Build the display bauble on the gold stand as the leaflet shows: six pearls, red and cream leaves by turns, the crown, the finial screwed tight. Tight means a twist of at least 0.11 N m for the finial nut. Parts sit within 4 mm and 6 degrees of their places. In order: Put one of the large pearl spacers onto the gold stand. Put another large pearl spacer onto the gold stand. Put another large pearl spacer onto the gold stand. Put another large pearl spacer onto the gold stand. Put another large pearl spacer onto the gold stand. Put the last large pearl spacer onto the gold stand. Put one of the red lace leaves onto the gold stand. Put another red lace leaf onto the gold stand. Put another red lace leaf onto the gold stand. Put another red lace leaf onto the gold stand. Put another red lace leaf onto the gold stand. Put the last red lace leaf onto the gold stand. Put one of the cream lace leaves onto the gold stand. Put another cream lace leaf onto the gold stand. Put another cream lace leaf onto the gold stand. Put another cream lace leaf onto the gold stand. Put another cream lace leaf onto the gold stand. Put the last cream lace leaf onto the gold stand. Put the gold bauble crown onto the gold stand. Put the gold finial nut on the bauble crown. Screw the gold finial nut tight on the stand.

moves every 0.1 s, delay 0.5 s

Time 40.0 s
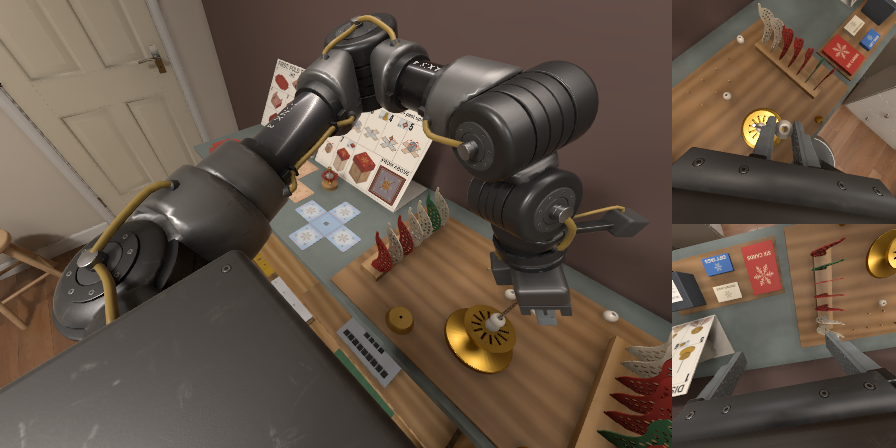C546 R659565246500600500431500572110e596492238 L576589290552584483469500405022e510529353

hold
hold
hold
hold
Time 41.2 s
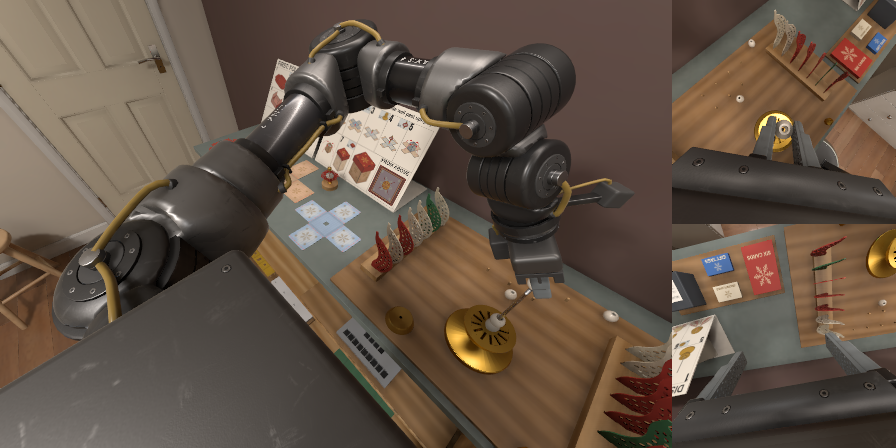C546 R659566246500600500431500572110e596492238 L578589298552584483468500405022e504531357

L500536500e502526501
L500524500
L500516500
L500508500
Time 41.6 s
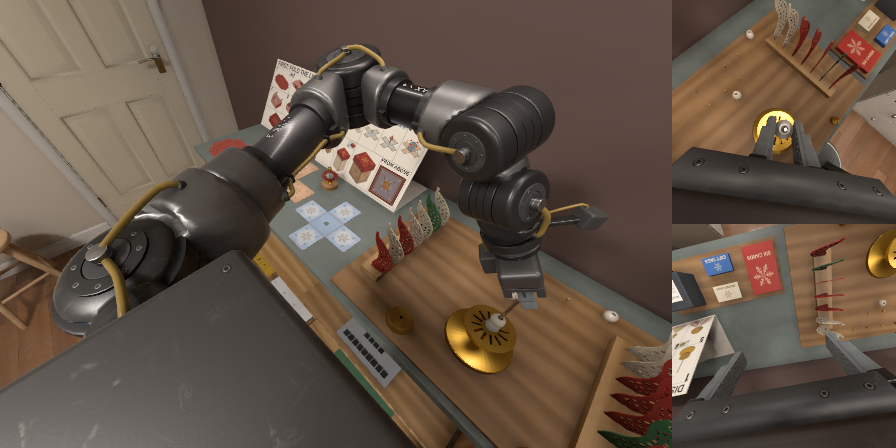C546 R659565246500600500431500572110e596492238 L578600298552584483468500405022e506540358

hold
hold
hold
L500500500500500500516
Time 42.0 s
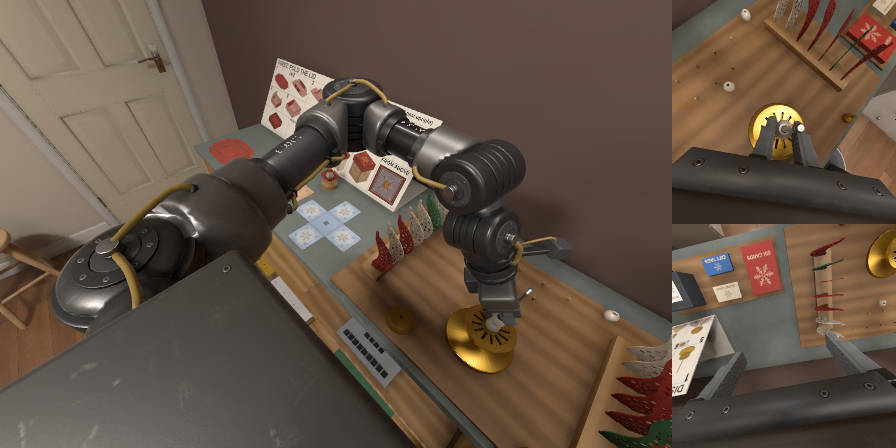C546 R659565246500600500431500572110e596492237 L578614298552584483468500405022e506550359

hold
hold
hold
L498495501
L495488502
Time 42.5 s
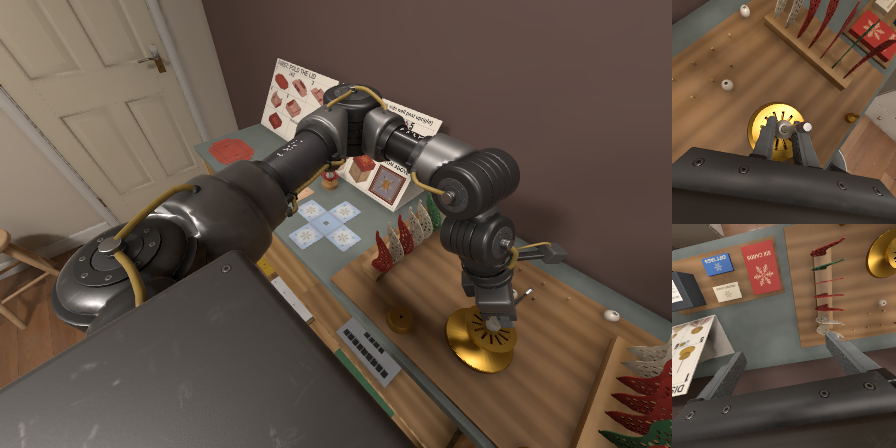C546 R659565246500600500431500572110e596492237 L578616298552584483468500405022e506552359

L487477509501500503500
L478467519502500507500
L471459530504500512500
L468458537505500515500e474444502
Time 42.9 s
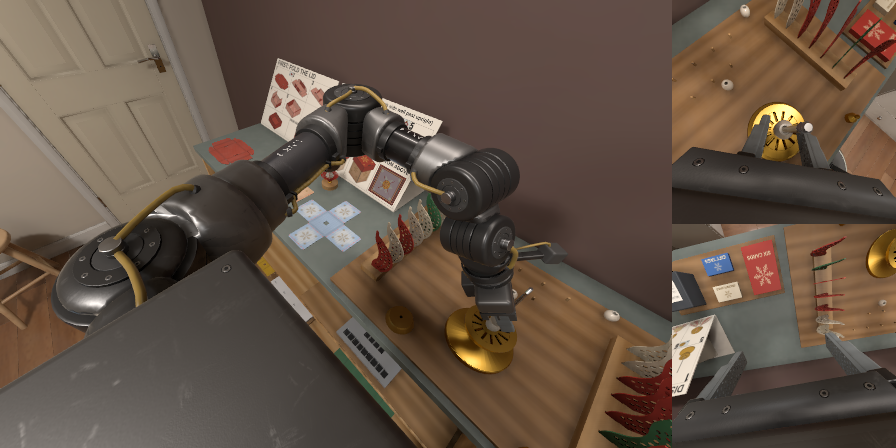C546 R659565246500600500431500572110e596492237 L578616298552584483468500405038e506552359

L468459540505500515500e471440498
L471461538505500514500e470440494
L477468531504500511500e476455493
L484477521502500508500e484470493
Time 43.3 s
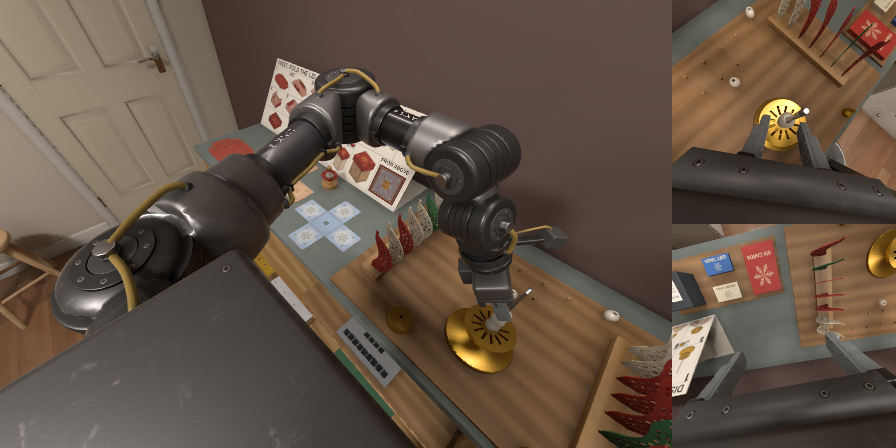C546 R659565246500600500431500572110e596492237 L573608301549586484468500405038e502544360

L491487512501500505500e491482495
L496495506
hold
L500500500
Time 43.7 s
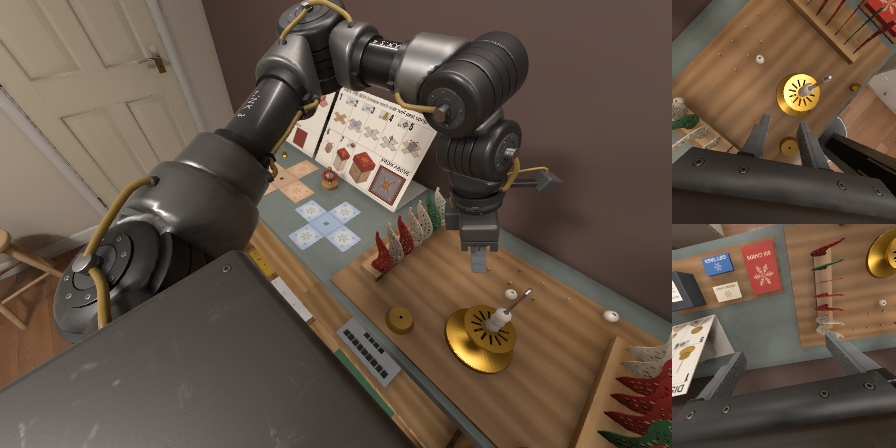C546 R659565246500600500431500572110e596492238 L561593316532594490468500405038e491523360

hold
hold
hold
B500500495
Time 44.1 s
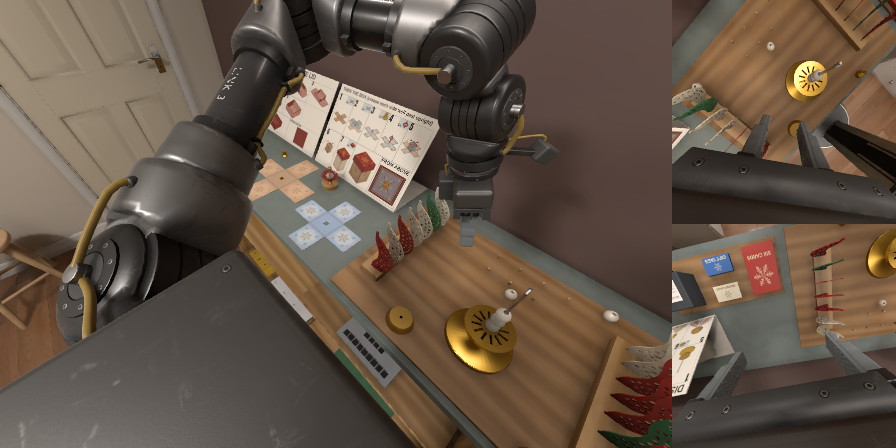C546 R659565246500600500431500572110e596492238 L557586322525597492468500405038e486514358

B500500481
R500500499 B500500463
R502501497 L502500498 B500500449
R503501496 B500500443
B500500446
R499499499 B500500457
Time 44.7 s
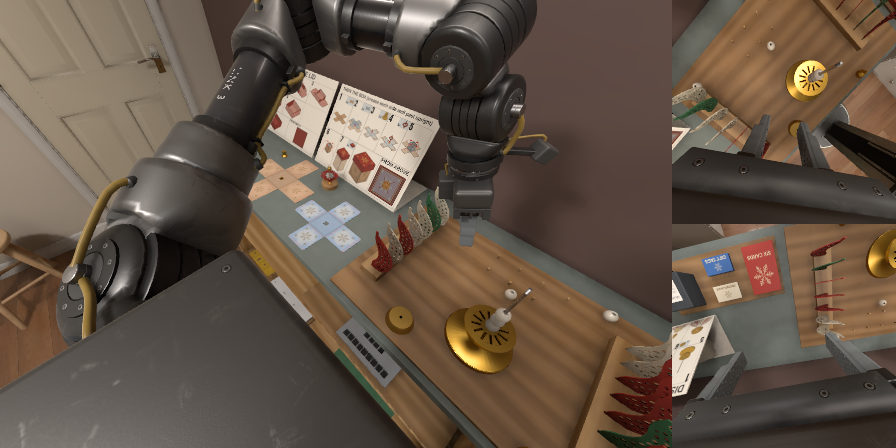C546 R659565246500600500431500572110e596492237 L557586322525597492468500405038e487514358

B500500474
R497498503
R498499504 L497500502
hold
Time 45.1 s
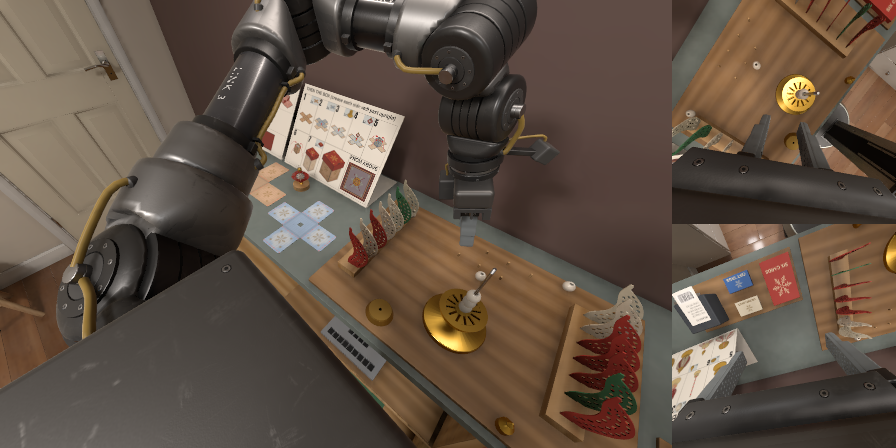C546 R659566246500600500431500572110e596492238 L557586322525597492468500405038e486514358

hold
hold
R500500499
hold
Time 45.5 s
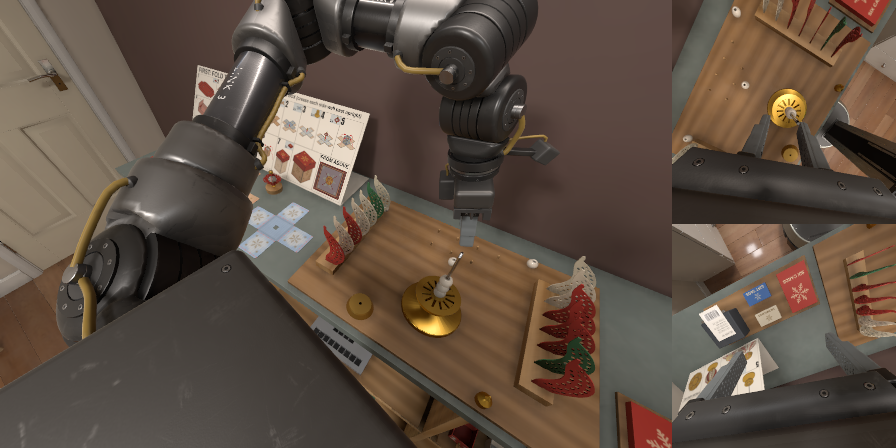C546 R659565246500600500430500572110e596492238 L557586322524597492468500405038e486514358

hold
hold
hold
hold
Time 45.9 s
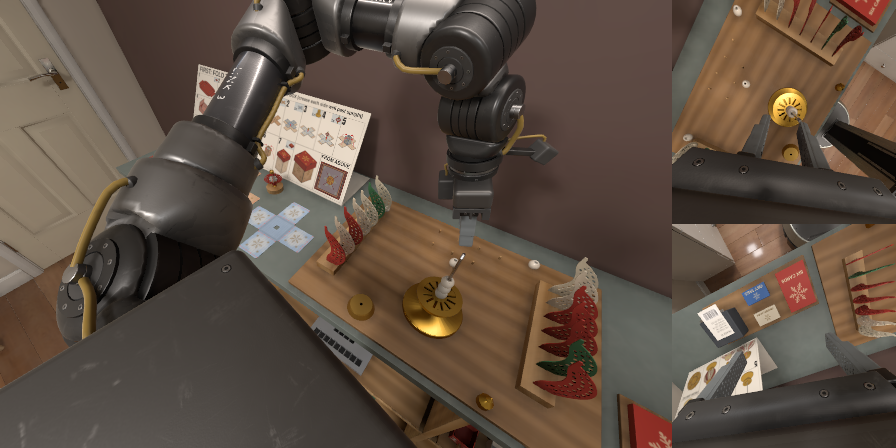C546 R659565246500600500431500572110e596492238 L556586322525597492468500405038e486514358

L499502505500493500504
L498506512500484501500
L496512524500470502500e496497500
L494516533500459502500e496495499
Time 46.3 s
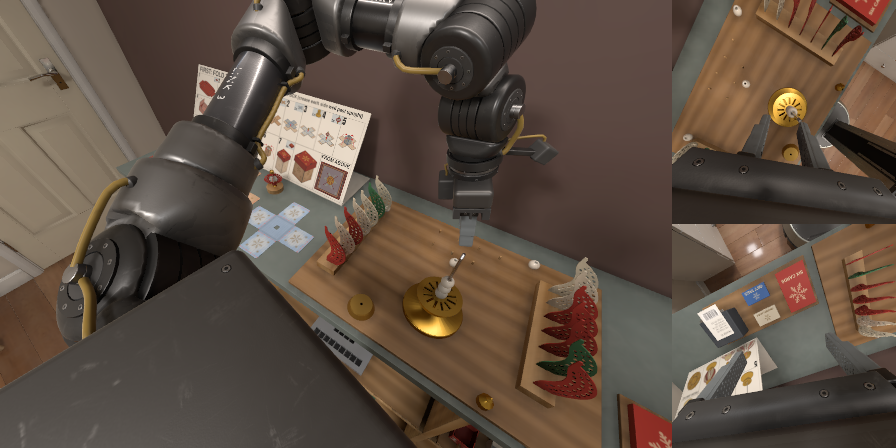C546 R659565247500600500431500572110e596492237 L557586322525597492468500405038e486514358

L492519539500451502500e498493497
L491520540500448502500e503496497
L491520540500447502500e506496496
L491520540499447502500e508498496
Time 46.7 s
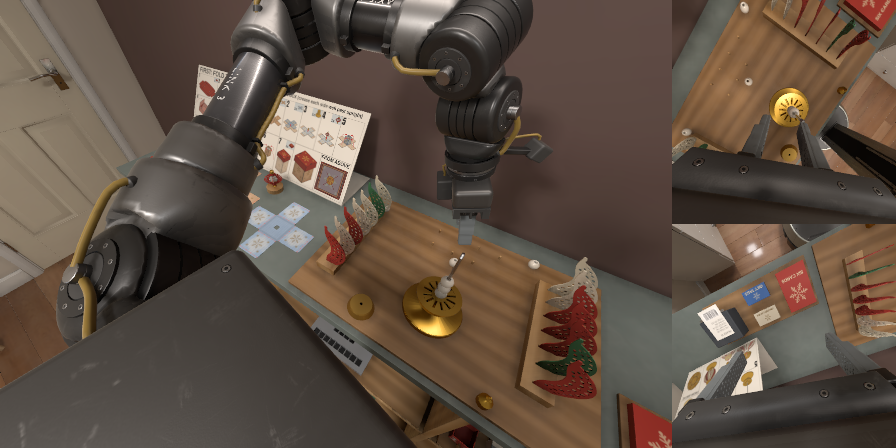C546 R659565247500600500431500572110e596492238 L556587324525597494477500403038e486514359

L490520540499446502500e509505499
L490520539498447502500e510510501
L490520538498447501500e511508500
L490520538498447501500e510510501
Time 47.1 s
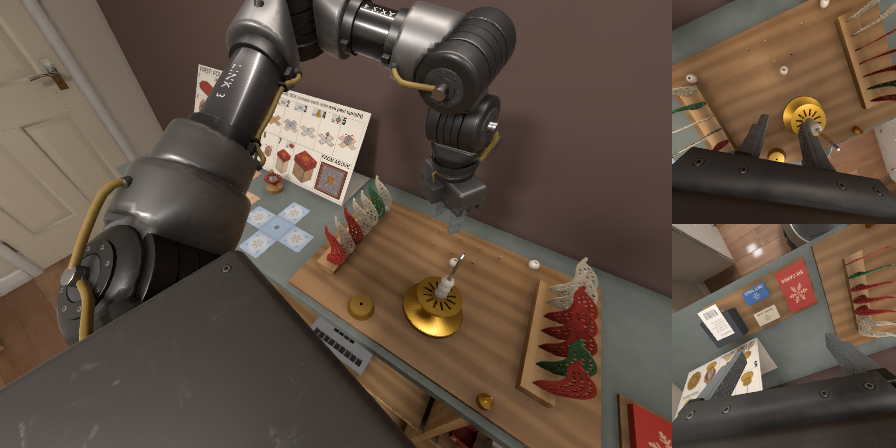C546 R659565247500600500431500572110e596492238 L553595338521597508538499408042e485513358

L490520536498447500500e509516504
L491520535498447500500
L492520533498447499500
L492520531498447499500e508520504
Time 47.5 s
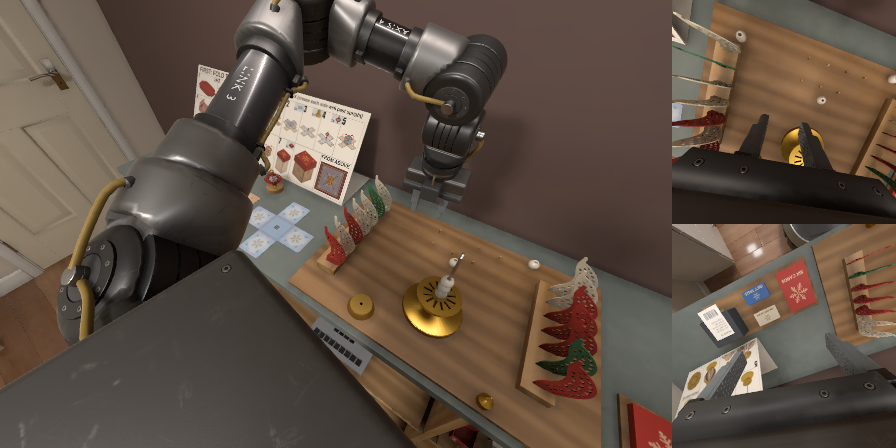C546 R659565247500600500431500572110e596492238 L550602354508598517590500457042e488514358

L493519529499447499500e508517502
L494518526499447499500e509519502
L495518524500447498500
L495519523500447497500
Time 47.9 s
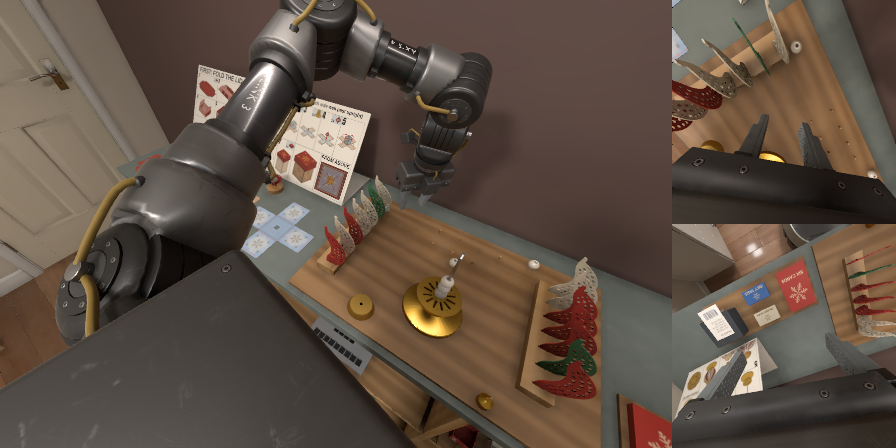C546 R659566247500600500431500572110e596492238 L546611368496599515596500528042e492520359

L495519524500448497500
L496519524500448497500e503520503
L496518524501447498500e505518501
L497518523501448498500
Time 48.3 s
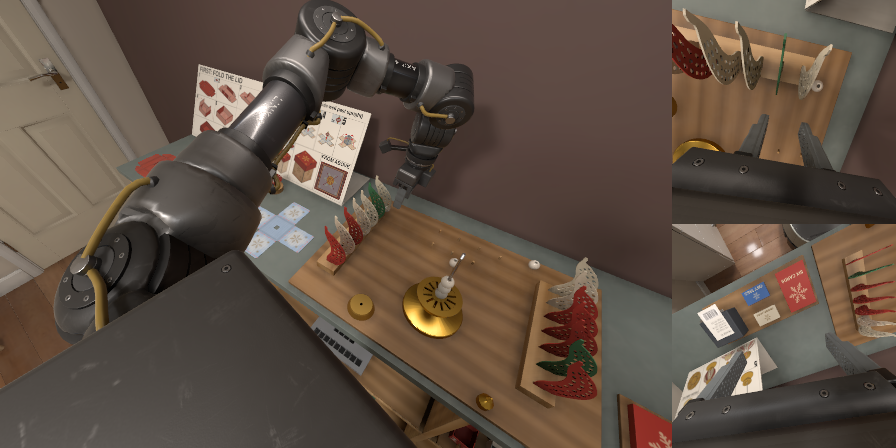C546 R659565247500600500431500572110e596492238 L543618380489599506553501585042e495528360

L497517522502451498500
L497515520502456498500
L497511516502467499500
L498507510501479499500
